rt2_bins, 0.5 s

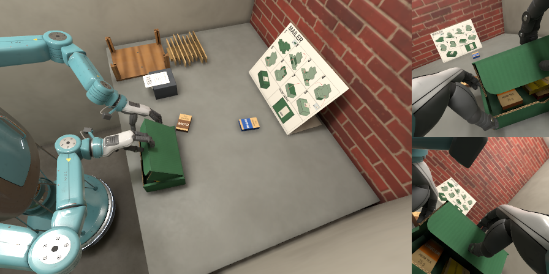R 568 -108 943, 62 -6 -78, 78 -8 62, 36, tips 14 20 124, 21 71 125, 4 71 126. L 583 9 862, 5 -39 -92, -100 -5 -3, 84, tips 15 3 124, 20 -97 125, 5 -96 125. Base. Camera 622 -494 1617, 20 46 -87, 94 -33 5

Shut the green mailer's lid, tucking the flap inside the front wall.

0 127 127 122 127 116 126 166 129 130 128 128 128 128 128 128 128 125 128 118 131 140 127 39 128 128 128 128 128 128 128 128 128 128 128 128
